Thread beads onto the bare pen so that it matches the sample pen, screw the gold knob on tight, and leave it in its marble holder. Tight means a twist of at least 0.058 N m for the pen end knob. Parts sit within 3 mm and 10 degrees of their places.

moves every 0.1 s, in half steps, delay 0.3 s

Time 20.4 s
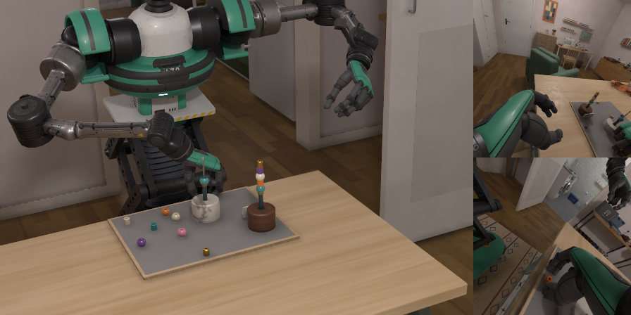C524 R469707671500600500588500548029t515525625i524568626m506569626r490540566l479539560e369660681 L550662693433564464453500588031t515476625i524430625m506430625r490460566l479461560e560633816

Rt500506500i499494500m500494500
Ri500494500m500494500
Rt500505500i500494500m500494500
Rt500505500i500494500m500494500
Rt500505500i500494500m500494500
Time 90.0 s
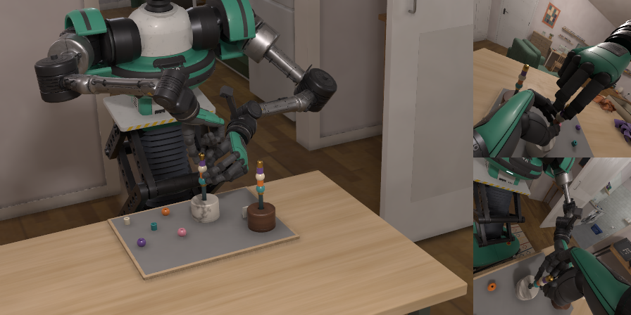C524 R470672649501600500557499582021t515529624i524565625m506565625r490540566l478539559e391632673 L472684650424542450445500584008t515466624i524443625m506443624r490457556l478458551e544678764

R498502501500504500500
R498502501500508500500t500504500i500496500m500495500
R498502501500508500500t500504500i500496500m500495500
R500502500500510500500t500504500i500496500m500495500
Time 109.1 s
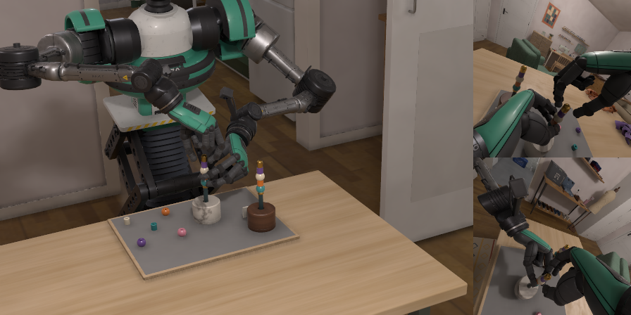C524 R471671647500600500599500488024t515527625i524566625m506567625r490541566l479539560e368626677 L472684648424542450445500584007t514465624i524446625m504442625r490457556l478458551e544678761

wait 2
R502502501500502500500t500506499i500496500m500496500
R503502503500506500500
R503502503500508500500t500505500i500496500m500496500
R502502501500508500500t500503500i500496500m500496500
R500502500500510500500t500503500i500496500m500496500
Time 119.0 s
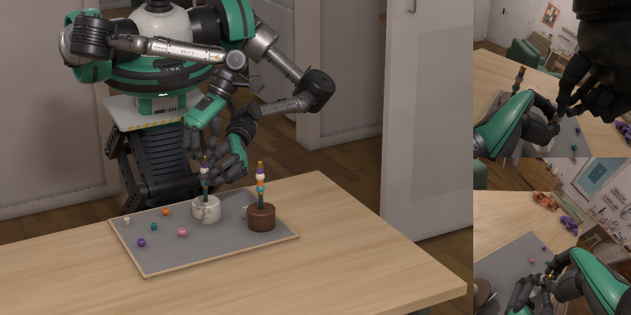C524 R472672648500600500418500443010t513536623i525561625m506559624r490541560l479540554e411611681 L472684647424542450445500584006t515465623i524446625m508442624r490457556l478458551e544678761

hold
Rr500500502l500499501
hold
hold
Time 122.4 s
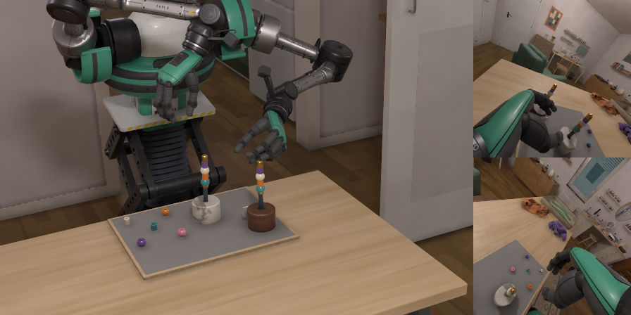C524 R460647651500600500417500444032t515523624i524570625m506570625r490541566l478539560e400590690 L495676663424542450445500584040t515481624i524426625m507426625r490459566l478461560e559663782

hold
hold
hold
hold
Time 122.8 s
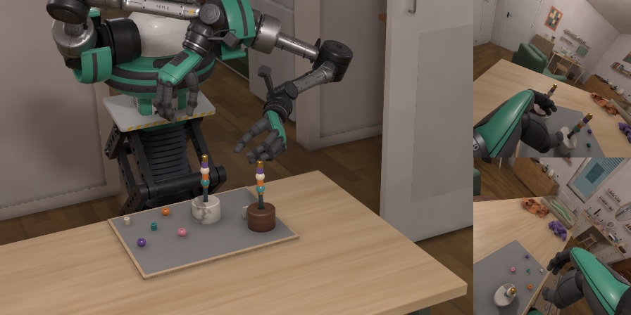C524 R460647651500600500417500444032t515523624i524570625m506570625r490541566l478539560e400590690 L495676663424542450445500584040t515481624i524426625m507426625r490459566l478461560e559663782

done
